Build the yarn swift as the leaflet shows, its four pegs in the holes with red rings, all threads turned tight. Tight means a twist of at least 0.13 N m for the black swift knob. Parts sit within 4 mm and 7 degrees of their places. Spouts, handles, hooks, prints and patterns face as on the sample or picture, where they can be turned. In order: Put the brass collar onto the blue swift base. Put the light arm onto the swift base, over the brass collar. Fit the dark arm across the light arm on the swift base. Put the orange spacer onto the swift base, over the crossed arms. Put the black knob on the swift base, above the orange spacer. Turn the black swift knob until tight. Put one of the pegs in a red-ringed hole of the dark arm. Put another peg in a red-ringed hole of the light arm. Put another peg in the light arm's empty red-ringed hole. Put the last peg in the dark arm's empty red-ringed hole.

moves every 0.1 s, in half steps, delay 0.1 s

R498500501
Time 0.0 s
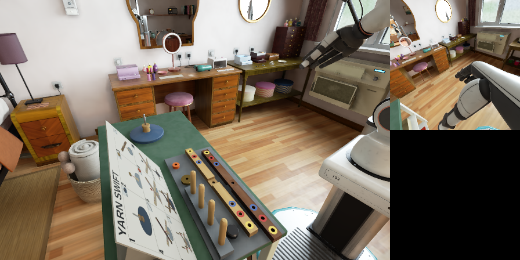C532 R615545455442576530552506585136t521485675i530648677m506649678r482650673l460647646e669501306

B500498500
B499492500
R498500501 B498484500
B497476500
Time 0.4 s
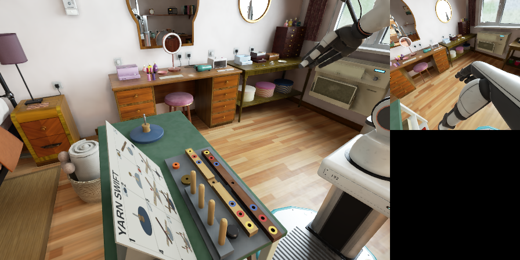C532 R614545456442576530552506585136t521484675i530648677m506649678r482650673l460647646e669501307

B497469500
B496462500
B495456499
B494449499
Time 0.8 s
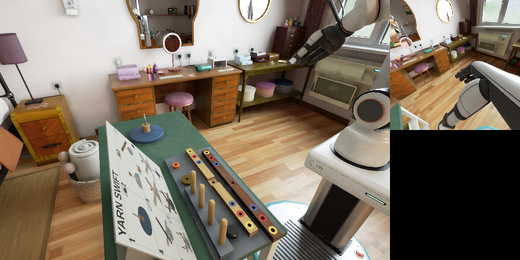C532 R607545470442576530552506585136t521484675i530648677m506649678r482650673l460647646e663501319

B494444500
B493439500
B493436500
B493434500
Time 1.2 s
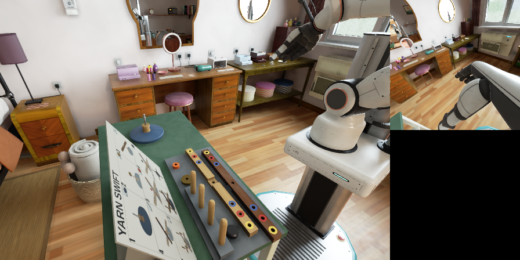C532 R596545493442576530552506585136t521484675i530648677m506649678r482650673l460647646e651501341

B492431500
B492430499
B492430499
B492431499
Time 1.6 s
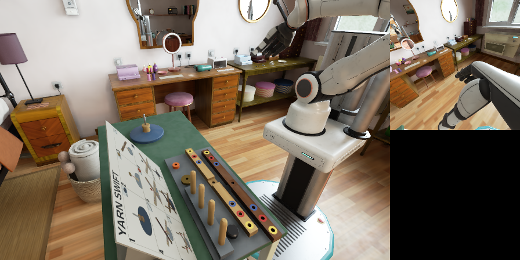C532 R580545523442576530552506585136t521484675i530648677m506649678r482650673l460647646e634501375

B493432500
B493434500
B493438500
B493441499
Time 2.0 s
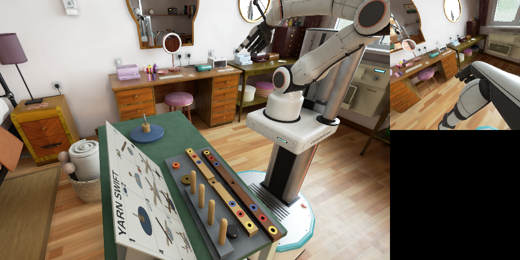C532 R569545546442576530552506585136t521484675i530648677m506649678r482650673l460647646e624501394

B494446500
B495452500
B495458500
B496465499
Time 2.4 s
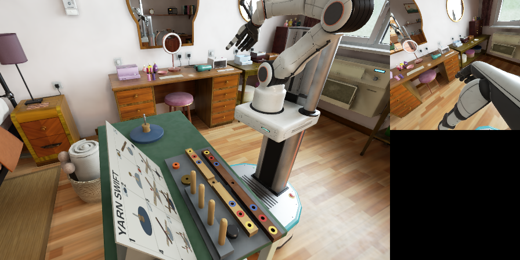C532 R558545567442576530552506585136t521484675i530648677m506649678r482650673l460647646e613501416

B497472500
B498480500
B499488500
B499495500
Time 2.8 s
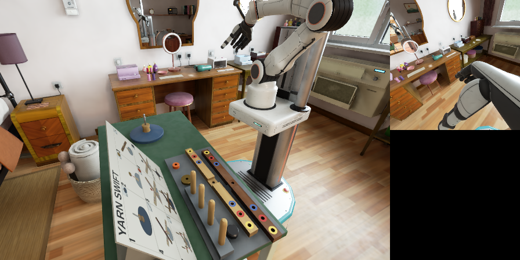C532 R553545577442576530552506585136t521484675i530648677m506649678r482650673l460647646e607501427

hold
hold
hold
hold
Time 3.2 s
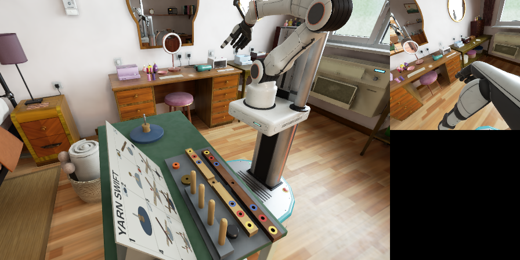C532 R553545577442576530552506585136t521484675i530648677m506649678r482650673l460647646e607501428

hold
Rr500498500
Ri502500500m501500500r500472500l501489505
Ri503500500m502500500r501427480l505450508
Ri503500500m503500500r503415438l510415480
Rr503447428l509427439
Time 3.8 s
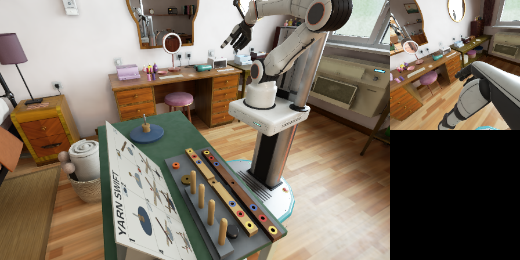C532 R553545577442576530552506585136t521484675i532648677m507649678r483589661l463608655e607501428

Rr502485454l506466439
Rl500498464
Rr501500497l500501491
R496502501t500502501i500494501m500497500r500501494l500501495
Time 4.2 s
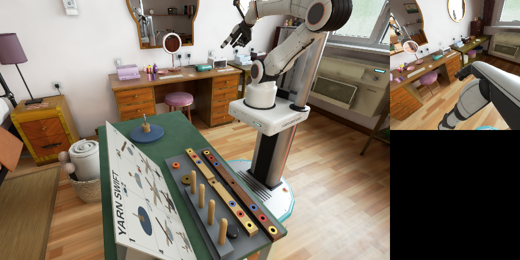C532 R553545577442576530552506585136t521484675i533648677m509649678r486556600l470555588e607501429

R485510506494496496500t500508501i500489501m500492500l500501497
R468518513489492494500t500513501i500487500m500488500
R445532520485488489500t500513501i500489500m500488500
R426542519481482484500i500489500m500488500
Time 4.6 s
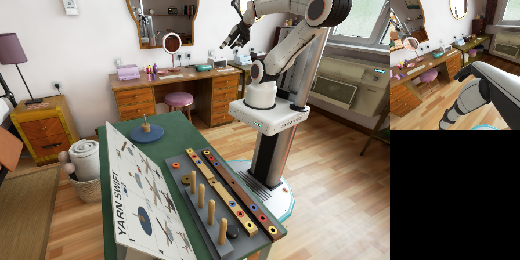C532 R550547578444578526550508586126t521491676i533636678m509641678r486557594l469555585e608497433

R412548512483478483500i500488500m500488500
R407548499485476484500i500488500m500488500
R403546485487476484500t500502498i500488500m500488500
R405542478490474485500t500508499i500488500m500488500
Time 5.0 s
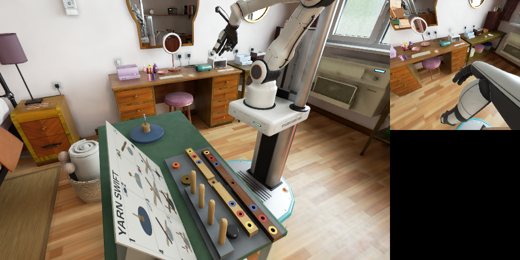C532 R530559579454588504536515592099t522500677i533619678m509623678r486557594l469556585e608481461

R405538467491474488500t500511500i500495500m500488500
R406536460494474490500t500512500i500496500m500495500
R412534451496474489500t500512500m500496500
R415532444496474489500t500512500
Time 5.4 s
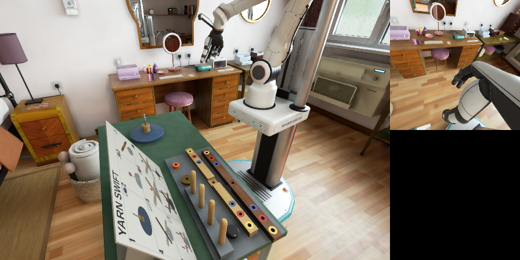C532 R513567572463593492522517596078t522512677i533611678m509611678r486557594l469556585e605476473

R419530438498474490500t500503500i500497500m500496500
R421528431499472492500t500513499i500492499m500492498r500500497l501500497
R427526426499472492500t500503500i501500500m500501500r500500499l501500500
R430524422500474494500r500500501
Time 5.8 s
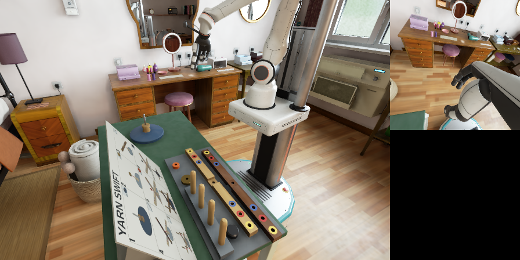C532 R496575559475596485505517598061t522523676i533606678m509606677r486557593l470556584e598474484

R434522416500474494500m500504501
R441520412500472494500
R447518409500472496500
R449516406501472497500
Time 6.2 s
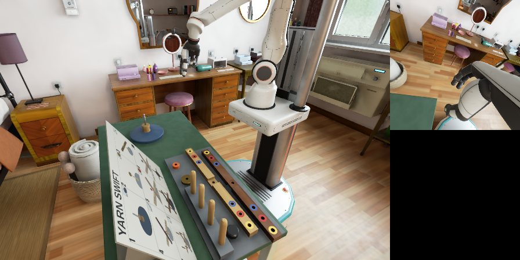C532 R482580541485597482486516598063t522525677i534608678m509609678r486557594l470556585e592473489

R455514404501474497500
R461514402503474497500
R468514399503474497500
R472512397501472497500
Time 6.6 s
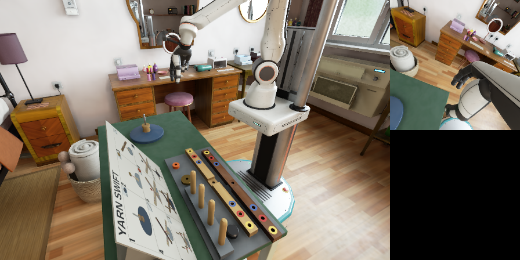C532 R472584521493598483468514594063t522524677i534608678m509609678r486557594l470556585e586473491

R477510395501472497500
R484508395501474497500
R490508394502474499500
R494508393502474499500
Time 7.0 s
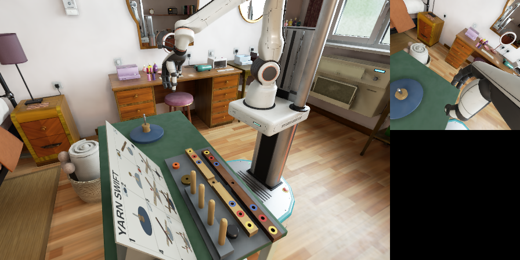C532 R467587498499599486450512586063t522524677i534608678m509609678r486557594l470556585e581473490

R500504392502474499500
R504504393500474500500
R511504392500472500500
R517504396502474499500
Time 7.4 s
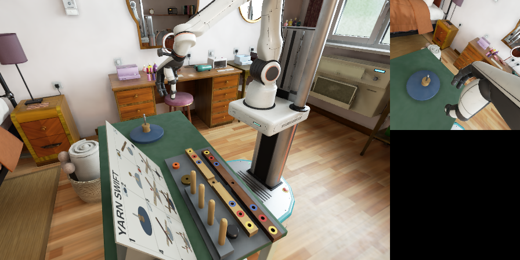C532 R467589475503599490434509575063t522524677i534608678m509609678r486557594l470556585e578474488

R522502394502474499500
R527502396500474500500
R532500397501474502500
R536498402501474502500
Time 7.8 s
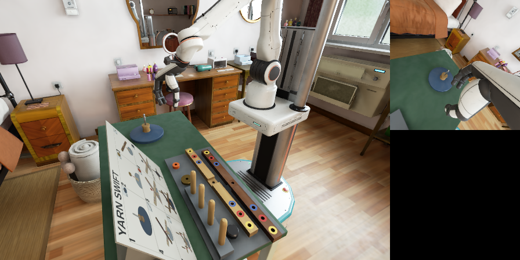C532 R472590449504600494420507559063t522524677i534608678m509609678r486557594l470556585e577474484

R543498403500474500500
R548498403500472500500
R551498406499474503500
R556498409499474503500
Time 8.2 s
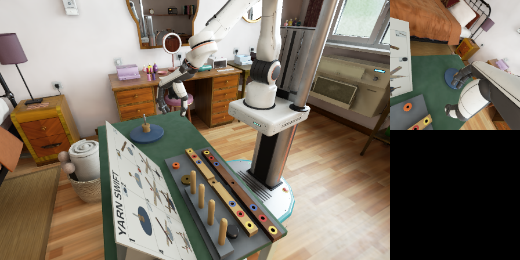C532 R480590430504600498411505545063t522524677i534608678m509609678r486557594l470556585e577474482

R561496411498474501500
R564496416500474500500
R566496422499474503500
R566494428499476503500
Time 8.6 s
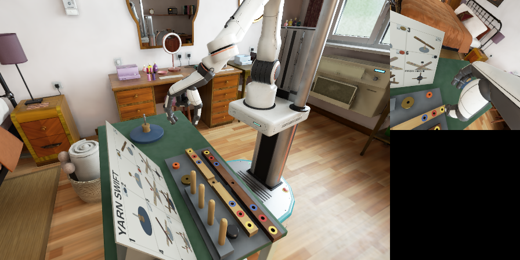C532 R492590411502600500404502527063t522524677i534608678m509609678r486557594l470556585e579474479

R557494443498480501500
R545496456497484499500
R535496469497488499500
R528494478497492499500
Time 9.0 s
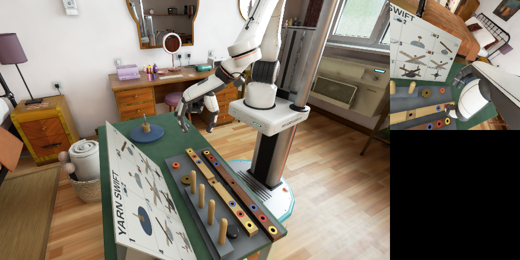C532 R504590397500600501401499512063t522524677i534608678m509609678r486557594l470556585e581474478

R517496489
R506498498499498498500
hold
hold
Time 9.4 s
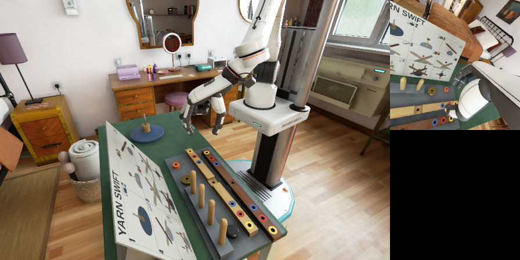C532 R508589394500600501400500508063t522524677i534608678m509609678r486557594l470556585e581474478

hold
R501498502
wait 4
R500498504
hold
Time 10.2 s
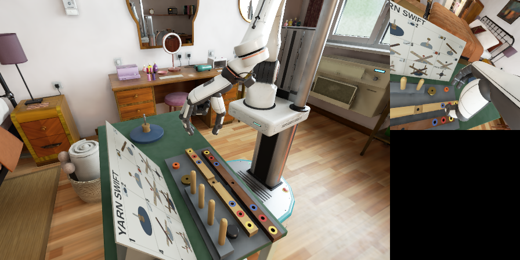C532 R508589394500600500400500508063t522524677i534608678m509609678r486557594l470556585e581474478

hold
R501498502
hold
R498500501
R492512497
R483528490
R472550483
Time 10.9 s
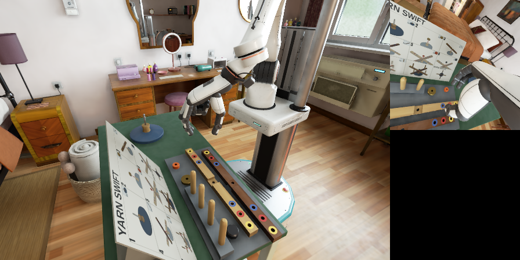C532 R507590394500600500400500508063t522524677i534608678m509609678r486557594l470556585e581474477

R465570482500504500500
R462582481498506501500
R461586477498506501500
R463584478499506503500
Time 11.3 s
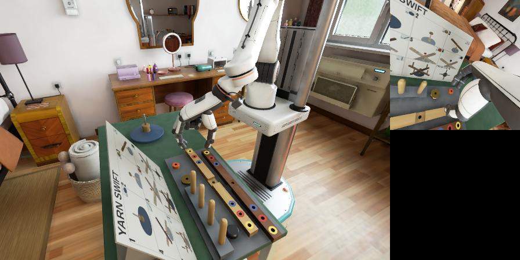C532 R500605389501600501401501510063t522524677i534608678m509609678r486557594l470556585e573478464

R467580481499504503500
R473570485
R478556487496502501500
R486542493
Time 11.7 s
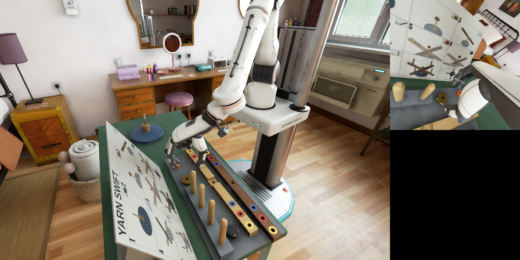C532 R493622385501600501401501513063t522524677i534608678m509609678r486557594l470556585e564486450

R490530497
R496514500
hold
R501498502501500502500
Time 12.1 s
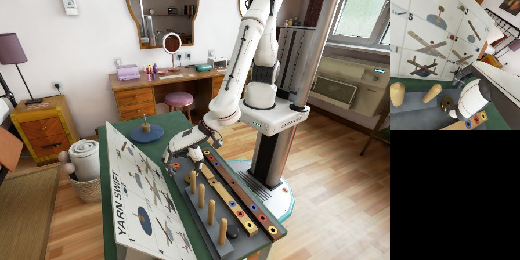C532 R490630383501600500401501514063t522524677i534608678m509609678r486557594l470556585e560490446

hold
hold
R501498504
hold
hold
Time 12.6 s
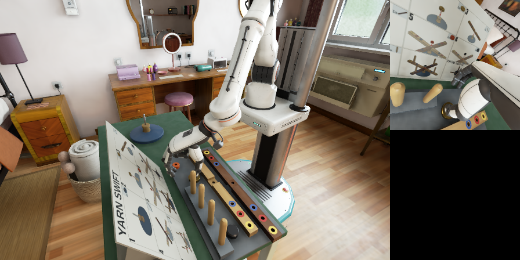C532 R490630383500600500401500514063t522524677i534608678m509609678r486557594l470556585e561490445

hold
R504490505500506500500
R509482505500514500500
R511482506500522500500
R514490507500530500500
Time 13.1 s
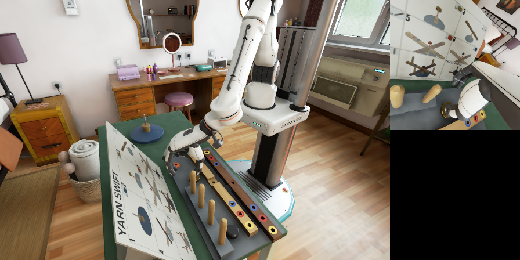C532 R491628384500600500402500519063t522524677i534608678m509609678r486557594l470556585e561490446

R514494507499536498500
R514494507499538498500
R513494506500536500500
R513496506500536500500
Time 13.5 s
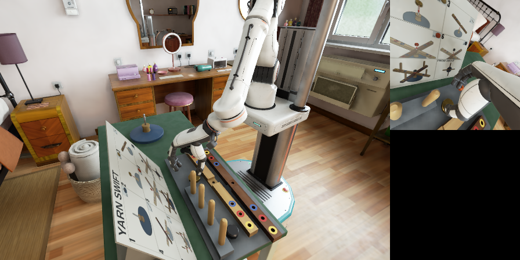C532 R494626385500600500410500543063t522524677i534608678m509609678r486557594l470556585e562491443

R514498507500538500500
R514498507501536497500
R512500508501530497500
R509500507500524500500
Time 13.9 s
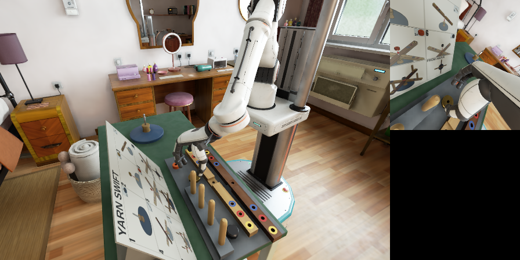C532 R497626386500600500426500567063t522524677i534608678m509609678r486557594l470556585e561495439

R511506506500518500500
R511510506500510500500
R506506504500504500500
hold
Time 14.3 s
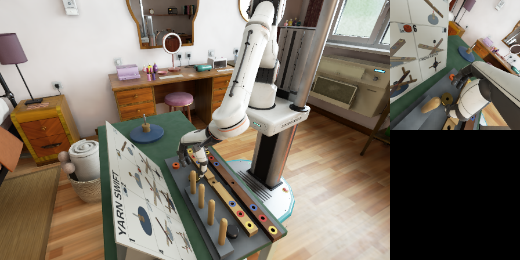C532 R499628387499600500436499577063t522524677i534608678m509609678r486557594l470556585e560497436

R499498503499500498500
hold
hold
R501498504
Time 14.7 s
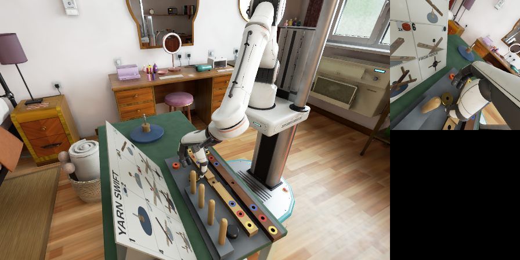C532 R500628387500600500436500577063t522524677i534608678m509609678r486557594l470556585e560497436

hold
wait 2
R503514501
R504528499
R502532499
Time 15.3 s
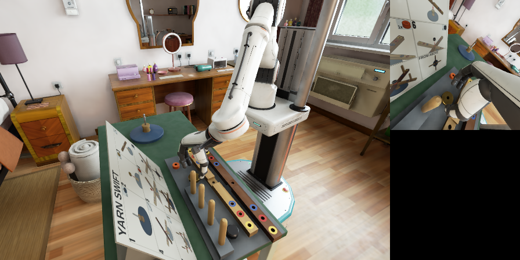C532 R500630387500600500436500577063t522524677i534608678m509609678r486557594l470556585e560498436

R500524500
R501522504500500500500
R501516502
R501508502
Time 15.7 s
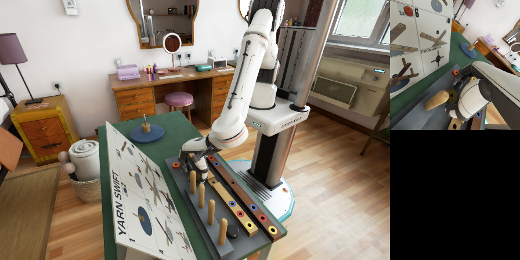C532 R500637386500600501436500577063t522524677i534608678m509609678r486557594l470556585e559501432

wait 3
R501500502
R501502504
R501502504
Rm500499500
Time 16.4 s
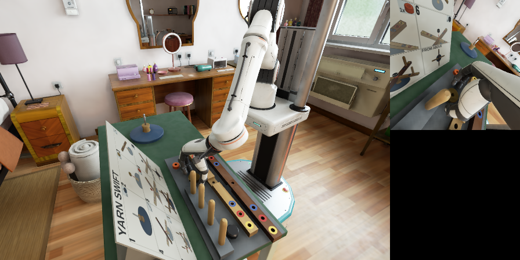C532 R500637386500600500436500577063t522524677i534608678m509608678r486557594l470556585e558502432

hold
Rt499501500i499500500
Rt500503500i499497500m500497500
Rt500505500i500495500m500495500
R501500504i500495500
Rt500505500i500495500m500495500
Rt500504500i500495500m500495500
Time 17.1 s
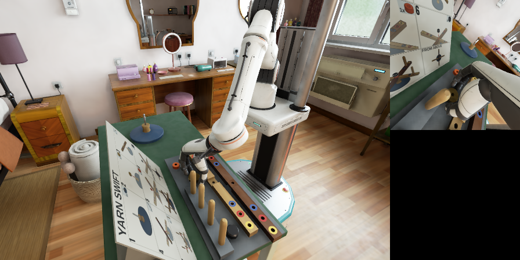C532 R500637386500600500436500577054t522528677i534603678m509603678r486557594l470556585e559502432

Rt500504500i500495500m500495500
Rt500505500i500495500m500495500
R500500504t500505500i500495500m500495500
Rt500506500i500495500m500495500
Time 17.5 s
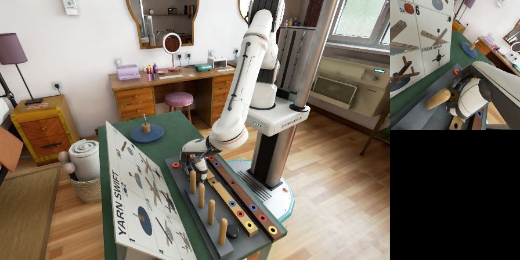C532 R500637386500600500436500577045t522531677i534597678m509597678r486557594l470556585e559501432

Rt500506500i500494500m500495500
Rt500502500i500499500m501500500
Rt500506498i500498499m500499499r500500499l500500499
Rt500510498i499496499m500497499r500500496l500500496
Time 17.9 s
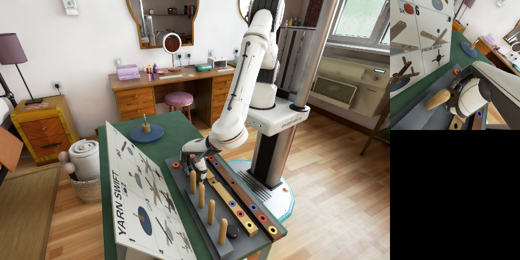C532 R500637386500600500436500577041t522532677i534595679m509594678r486557594l470556585e559501432

Ri499496499l501500496
Ri499495499m500496499r500500496l501501496
Rr500500496l501501496
Rr500500496
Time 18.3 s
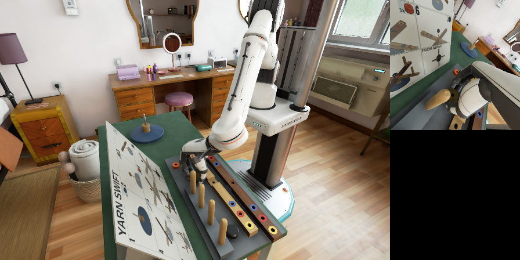C532 R500637386500600500436500577039t521533677i534594678m509594678r486557589l470556580e559502432

Rr500501496l500501497
Rr500501496l500501497
hold
Rr500501496l500501497
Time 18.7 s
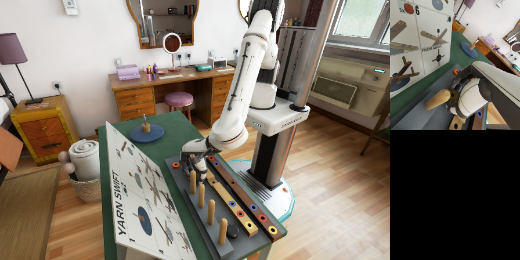C532 R500637386500600500436500577039t521533677i534594678m509594678r486558584l470558575e558502432

hold
hold
R500480504t501509499r499502498l500501499
R496462510
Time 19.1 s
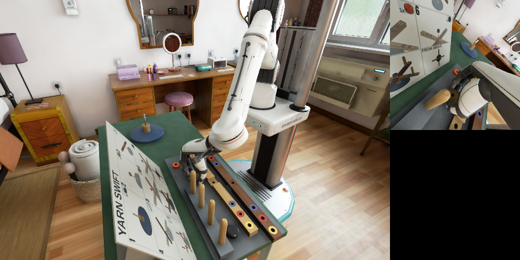C532 R500637386500600500436500577039t521533677i534594678m509594678r486558581l469559573e558502432

R478446530
R461444554
R448444570
R442450577
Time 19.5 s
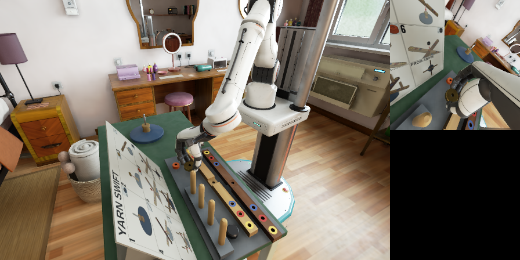C532 R493624396500600500436500577039t522534677i534594678m509594678r486560580l469560572e558493442

R439452578
R439454580501502502500
R440456582
R440460582503502501500
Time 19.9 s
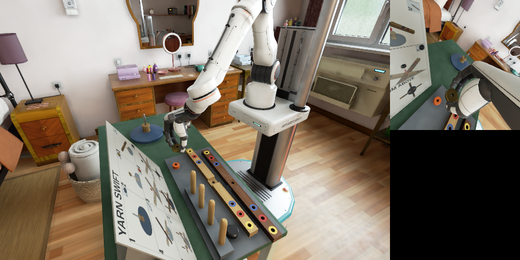C532 R481616411501600499436501577039t522534677i534594678m509594678r486560580l469560572e557488452

R438460583503502501500
R436460582
R438462583501502502500
R438464583501504502500
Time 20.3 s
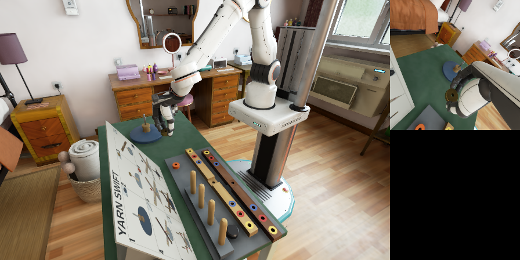C532 R466607430501600499437501578039t522533677i534594678m509594678r486560580l469560572e555484464

R436466584
R438468581
R436472584
R438476583503502503500
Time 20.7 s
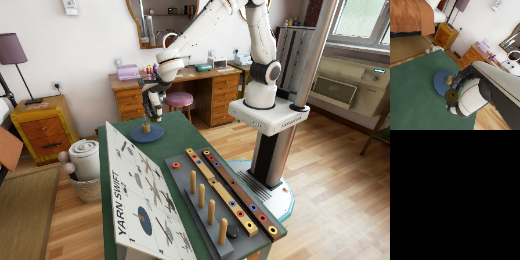C532 R453601446501600499438501578039t522533677i534594678m509594678r486560580l469560572e554483469

R438482583
R441492578
R448506568
R459518553
